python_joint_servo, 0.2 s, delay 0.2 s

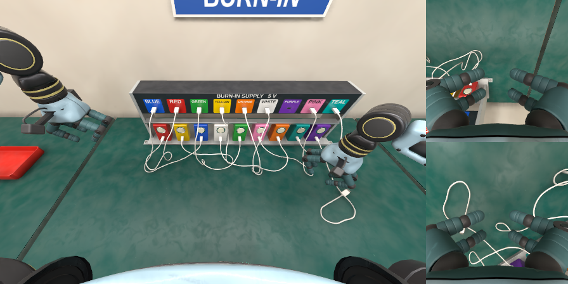R joints 114 93 -112 128 95 -92 -9, 340 -341 94, -6 7 -100, 70 71 1, 33, tips 19 -25 110, 19 25 110, -19 26 110, -19 -25 110. L joints 135 76 -117 113 106 -102 -54, 400 345 211, 0 0 -100, -1 100 0, 34, tips 19 25 110, 19 -25 109, -19 -25 109, -19 25 110. Torso joints 621. Base. Head 0 50. Camera 129 0 517, 64 0 -77, 0 -100 0
right.servo_j([1.984, 1.615, -1.960, 2.237, 1.662, -1.604, -0.165])
right.gripper.move(0.033)
right.move_thumb(0.019, -0.025, 0.110)
right.move_index(0.019, 0.025, 0.110)
right.move_middle(-0.019, 0.026, 0.110)
right.move_ring(-0.019, -0.025, 0.110)
left.servo_j([2.359, 1.335, -2.045, 1.974, 1.846, -1.774, -0.939])
left.gripper.move(0.034)
left.move_thumb(0.019, 0.025, 0.110)
left.move_index(0.019, -0.025, 0.109)
left.move_middle(-0.019, -0.025, 0.109)
left.move_ring(-0.019, 0.025, 0.110)
torso.move(0.621)
base.move(0.000, 0.000, 0.000)
head.move(0.001, 0.874)

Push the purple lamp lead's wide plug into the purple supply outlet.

right.servo_j([1.979, 1.938, -2.025, 2.204, 1.466, -1.610, -0.205])
right.gripper.move(0.034)
right.move_thumb(0.019, -0.024, 0.110)
left.servo_j([2.357, 1.333, -2.046, 1.973, 1.844, -1.772, -0.940])
left.move_index(0.019, -0.025, 0.110)
left.move_ring(-0.019, 0.025, 0.109)
head.move(0.000, 0.873)
